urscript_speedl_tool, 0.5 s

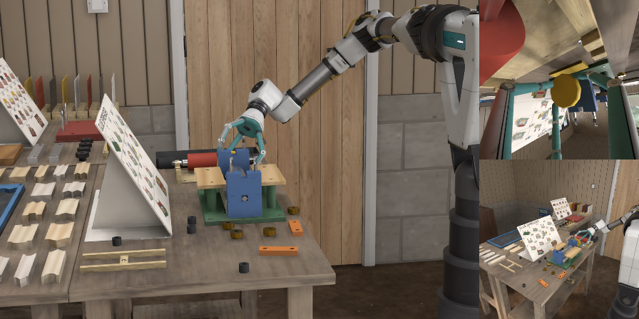R -42 532 2109, -37 53 -76, 55 -54 -64, 59, tips 0 -21 195, 42 15 199, -40 13 199. Base. Camera 588, -1 24 97, 100 2 0

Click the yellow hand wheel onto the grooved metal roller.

speedl(in_tool([0.001, 0.013, 0.016, 0.00, 0.00, 0.00]), a=5)
rq_move(190)
set_thumb([0.000, 0.000, 0.000])
set_index([0.000, 0.000, 0.000])
set_middle([0.000, 0.000, 0.000])
set_base([0.000, 0.000, 0.000])
